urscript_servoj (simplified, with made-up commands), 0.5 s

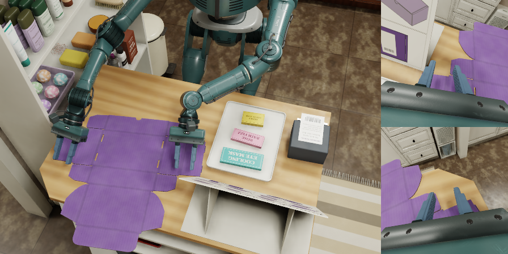R joints 66 30 -47 41 -142 42 21, 769 -408 868, 78 -15 -61, -19 -98 0, 40. L joints 79 0 -88 49 -148 59 70, 724 0 881, 79 5 -62, 6 -100 0, 38. Torso joints 322. Base. Camera 1369 216 2051, -55 -16 -82, -22 97 -4
right: servoj([1.1478, 0.5244, -0.8289, 0.7144, -2.4788, 0.7244, 0.3603])
right: rq_move(162)
left: servoj([1.3807, -0.0082, -1.5272, 0.8634, -2.5818, 1.0230, 1.2202])
left: rq_move(166)
set_torso([0.322])
set_base([0.000, 0.000, 0.0000])

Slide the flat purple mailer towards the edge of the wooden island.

right: servoj([1.1282, 0.4984, -0.8309, 0.6386, -2.4661, 0.6526, 0.3320])
right: rq_move(255)
left: servoj([1.3595, -0.0989, -1.6173, 0.6504, -2.5304, 0.8839, 1.2205])
left: rq_move(255)
set_base([0.000, 0.000, -0.0001])
